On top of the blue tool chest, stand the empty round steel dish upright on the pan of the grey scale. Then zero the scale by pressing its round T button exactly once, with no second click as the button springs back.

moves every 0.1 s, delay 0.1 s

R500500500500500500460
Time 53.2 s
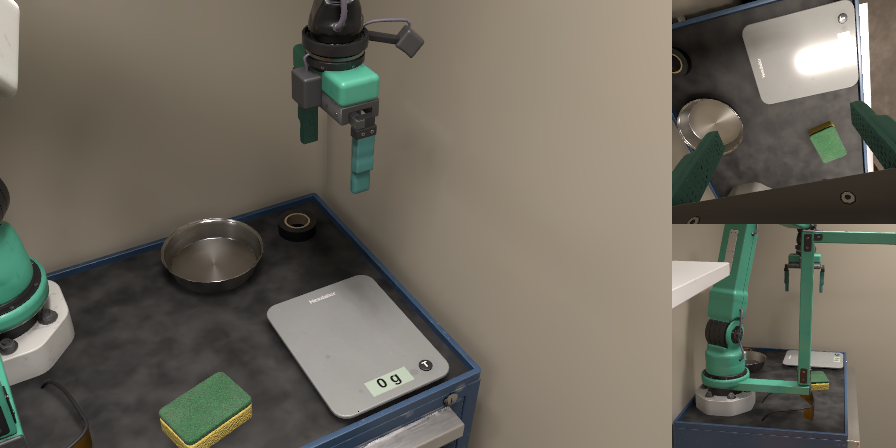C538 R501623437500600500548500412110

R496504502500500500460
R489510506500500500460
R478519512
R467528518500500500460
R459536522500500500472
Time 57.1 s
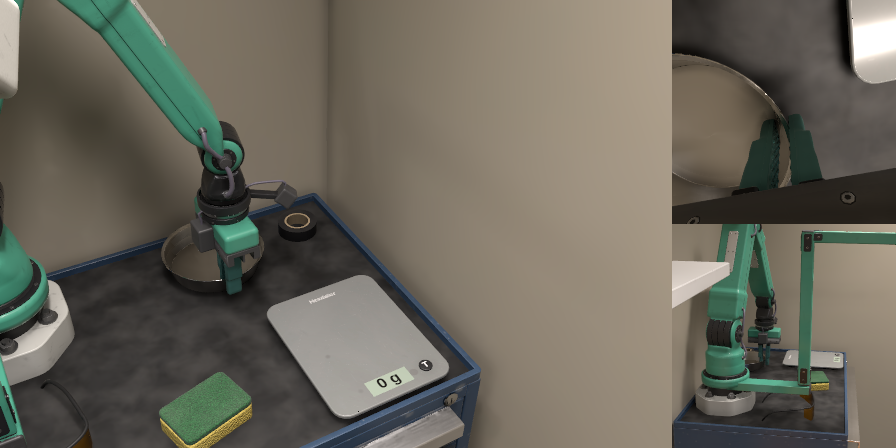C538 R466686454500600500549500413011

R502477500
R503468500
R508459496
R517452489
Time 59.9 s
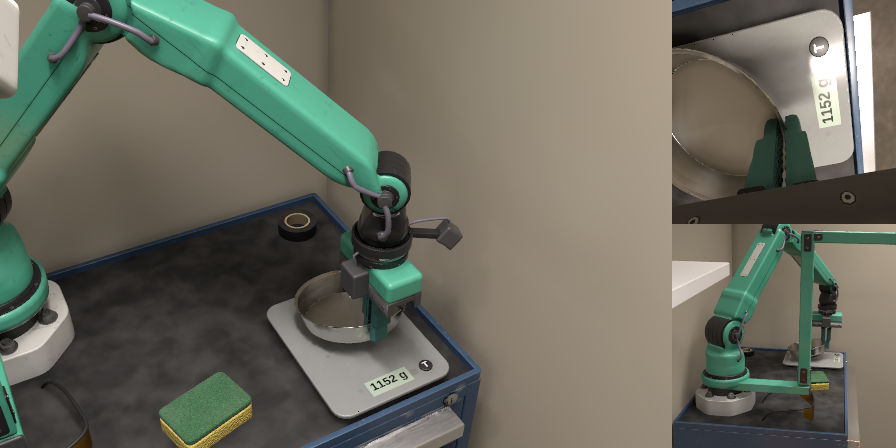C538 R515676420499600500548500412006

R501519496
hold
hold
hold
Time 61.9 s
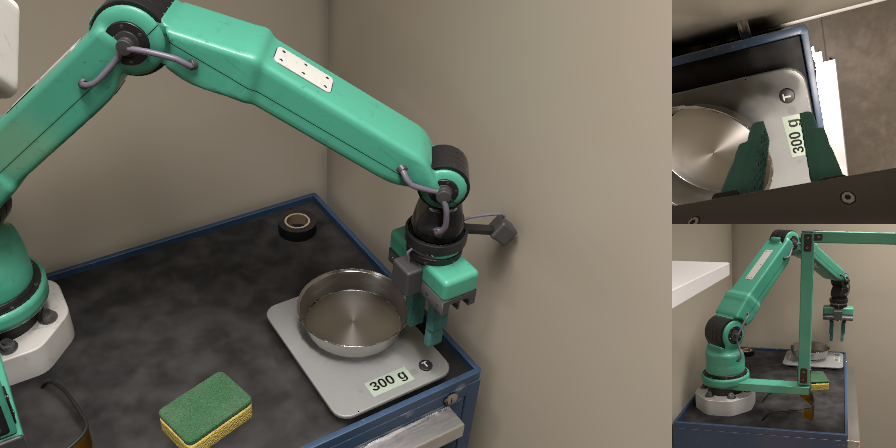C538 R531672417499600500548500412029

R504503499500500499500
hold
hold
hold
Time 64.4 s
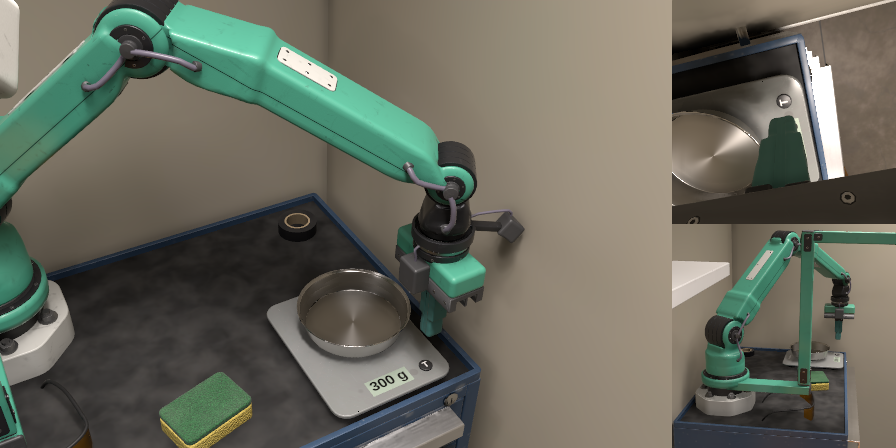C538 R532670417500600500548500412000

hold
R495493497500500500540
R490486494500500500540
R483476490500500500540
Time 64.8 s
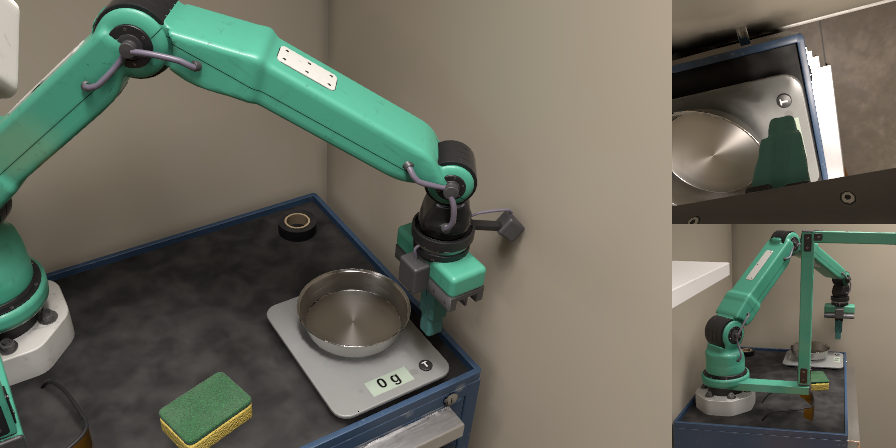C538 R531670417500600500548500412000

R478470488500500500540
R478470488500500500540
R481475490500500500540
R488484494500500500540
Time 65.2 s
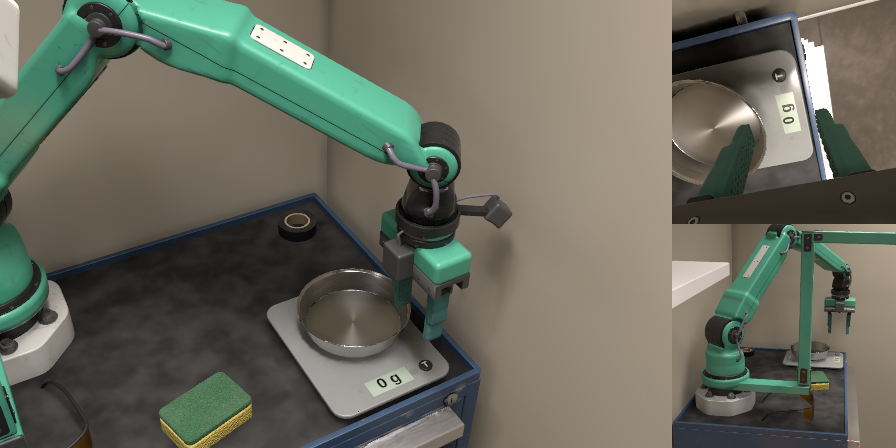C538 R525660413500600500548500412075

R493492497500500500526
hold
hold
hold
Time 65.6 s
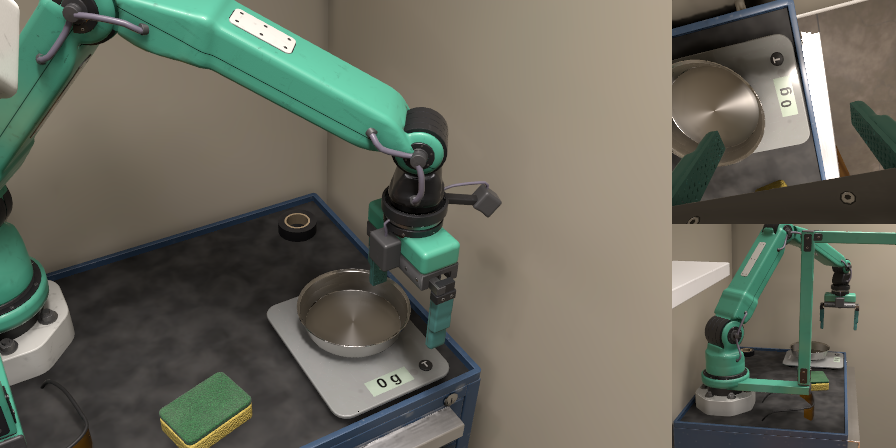C538 R522658412500600500548500412110

hold
hold
hold
hold
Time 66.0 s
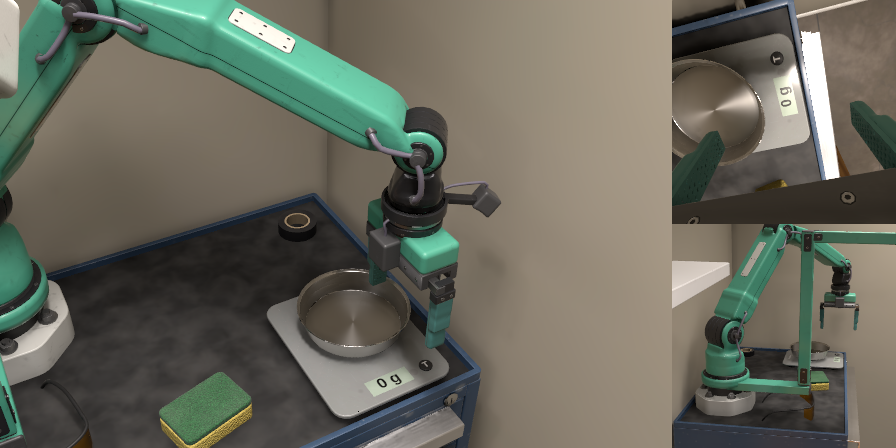C538 R522658412500600500548500412110

hold
hold
hold
hold
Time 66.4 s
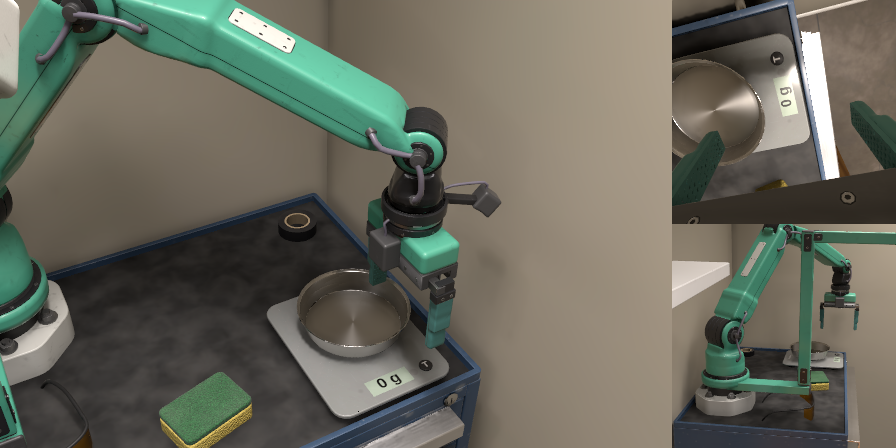C538 R522658412500600500548500412110

done
